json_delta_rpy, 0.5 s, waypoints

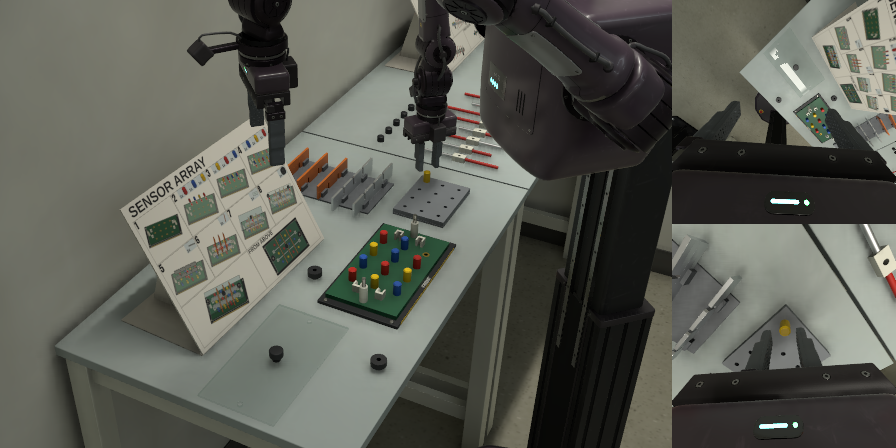R 23 -535 913, 0 0 -100, -99 -13 0, 30. L 512 -12 1336, 0 0 -100, 0 -100 0, 110. Base. Camera 764 1111 1967, -25 -79 -56, -95 30 0

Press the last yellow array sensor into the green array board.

{"right": {"position": {"x": -0.8, "y": 0.2, "z": -17.1}, "rotation": {"roll": -0.1, "pitch": 0.0, "yaw": -0.1}}, "left": {"position": {"x": -0.1, "y": 0.0, "z": 0.0}}}
